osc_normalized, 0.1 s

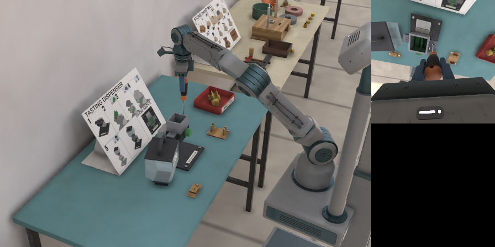R 630 51 1073, -2 0 -100, 41 -91 -1, 32. Base. Camera -285 1510 2092, 43 -70 -57, -85 -53 0

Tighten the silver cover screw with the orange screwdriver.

[-0.002, -0.001, 0.025, -0.002, 0.001, 0.030, 0.59, 0.000, 0.000, 0.000]
